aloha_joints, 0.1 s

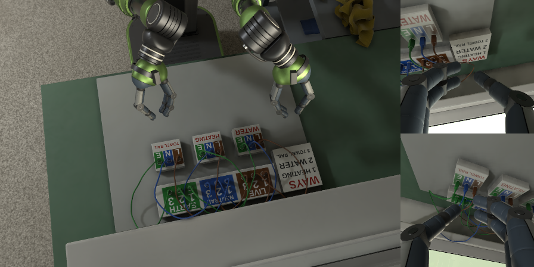R joints -23 6 119 127 87 86, 589 -132 168, 61 2 -79, -33 92 -23, 17, tips 0 -18 145, 12 16 147, -12 17 147. L joints -12 15 111 128 87 86, 654 216 184, 60 8 -79, 16 96 21, 18, tips 0 18 145, 12 -17 147, -12 -17 146. Torso joints 547. Base. Camera 899 -114 992, -27 9 -96, 20 98 4
[-0.210, 0.268, 1.929, 2.240, 1.514, 1.507, 0.14, 0.000, 0.018, 0.145, 0.012, -0.017, 0.147, -0.012, -0.017, 0.146, -0.405, 0.109, 2.085, 2.221, 1.519, 1.507, 0.14, 0.000, -0.018, 0.145, 0.012, 0.016, 0.147, -0.012, 0.017, 0.147, 0.547, 0.000, 0.000, 0.000]

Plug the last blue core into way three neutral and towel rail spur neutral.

[-0.210, 0.267, 1.929, 2.240, 1.514, 1.507, 0.14, 0.000, 0.019, 0.145, 0.012, -0.017, 0.147, -0.012, -0.017, 0.146, -0.409, 0.108, 2.092, 2.219, 1.525, 1.505, 0.14, 0.000, -0.018, 0.145, 0.012, 0.016, 0.147, -0.012, 0.016, 0.147, 0.547, 0.000, 0.000, 0.000]
